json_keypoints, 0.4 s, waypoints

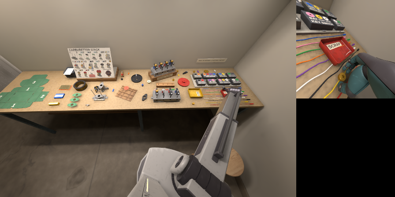R 789 -353 875, -1 1 -100, 60 -80 -1, 34, tips 15 23 122, 23 72 123, 6 71 123, -9 32 78, -18 32 70. Base. Camera 22 195 1678, 54 20 -82, 34 -94 0
{"arm": {"points": [789.9, -353.7, 994.9, 773.1, -331.3, 875.2, 805.4, -374.1, 874.6], "thumb": [15.3, 23.2, 121.8], "index": [23.2, 72.3, 122.6], "middle": [6.3, 71.3, 122.8], "ring": [-8.7, 31.6, 78.3], "little": [-18.2, 32.4, 70.2]}, "base": [0.0, 0.0, 0.000]}

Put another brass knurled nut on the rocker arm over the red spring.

{"arm": {"points": [789.9, -354.0, 986.9, 776.3, -335.9, 867.1, 802.3, -369.6, 866.7], "thumb": [15.4, 28.2, 121.8], "index": [24.2, 68.4, 122.6], "middle": [6.3, 63.0, 122.8], "ring": [-8.7, 31.5, 77.1], "little": [-17.9, 32.2, 70.4]}, "base": [0.0, -0.1, 0.000]}
